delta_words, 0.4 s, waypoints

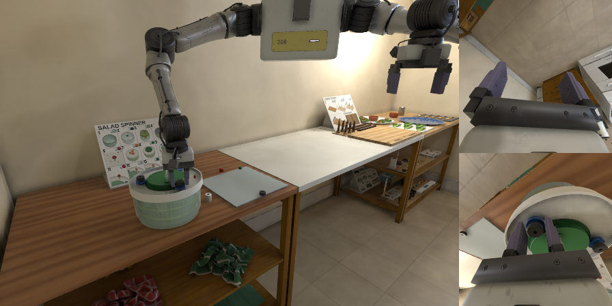R -166 337 725, 0 100 0, -96 0 -27, 33. L 476 53 652, 0 100 0, 98 0 -18, 94. Base. Camera 498, 0 32 95, 100 1 0

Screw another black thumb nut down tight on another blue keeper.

R left 1 away 1 cw 2 close 33 B500500500
